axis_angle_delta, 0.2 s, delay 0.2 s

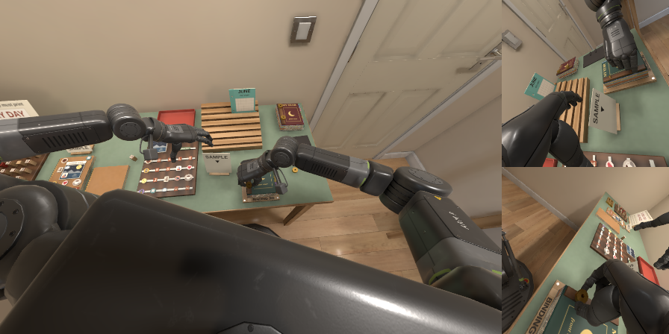R 281 98 76, 0 0 -100, -34 94 0, 8, tips 16 30 124, 16 63 126, 7 44 66, -10 41 58, -21 40 53. L 307 315 162, 0 0 -100, -73 68 0, 96, tips 15 23 117, 21 -117 118, 4 -118 119, -13 -118 115, -28 -115 94. Base. Head 17 62. Camera 52 22 668, 45 14 -88, 29 -96 0

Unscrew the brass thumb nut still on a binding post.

right position: -0.1 -0.1 -0.1; rotation: -0.01 0.00 1.00 50.6; gripper: 0.0; thumb: 0.0 1.1 -0.3; index: 0.1 -1.2 -0.3; middle: 0.0 0.1 -0.2; ring: 0.0 0.1 -0.2; little: 0.0 0.1 -0.1
left position: 0.0 0.0 0.1; rotation: -0.35 -0.93 -0.07 0.1; thumb: 0.0 0.0 0.0; index: 0.0 0.0 -0.1; middle: 0.0 -0.1 0.0; ring: 0.0 0.0 0.0; little: 0.0 0.0 0.0
base: 0.0 0.0 0.0
